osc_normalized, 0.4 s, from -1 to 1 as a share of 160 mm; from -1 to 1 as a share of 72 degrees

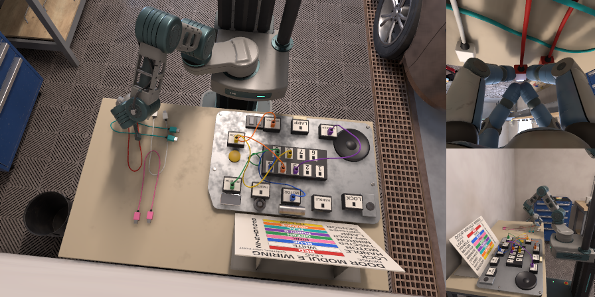R 275 -385 42, -55 -23 -80, -28 -85 44, 11, tips 0 -21 156, 23 0 156, 0 9 150, -10 0 150. Base. Camera 830 6 1074, -38 -3 -93, -11 99 1

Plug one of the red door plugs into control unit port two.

[0.112, -0.031, 0.606, -0.058, -0.236, 0.036, 1.00, 0.000, 0.000, 0.000, 0.000, 0.000, 0.000, 0.000, 0.000, 0.000, 0.000, 0.000, 0.000, 0.000, 0.000, 0.000]
